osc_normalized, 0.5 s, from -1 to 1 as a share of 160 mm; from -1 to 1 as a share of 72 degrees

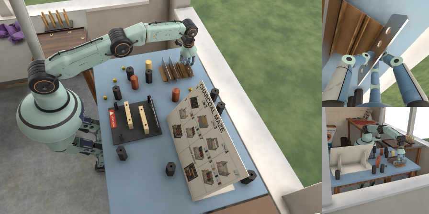R 708 96 55, 14 2 -99, 99 2 14, 0, tips 0 -11 146, 5 2 147, -6 3 146. Base. Camera 321 -721 932, 14 53 -84, 97 -24 1

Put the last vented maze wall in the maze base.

[-0.193, -0.123, 0.477, 0.003, -0.026, 0.000, 1.00, 0.000, 0.000, 0.000, 0.000, 0.000, 0.000, 0.000, 0.000, 0.000, 0.000, 0.000, 0.000]
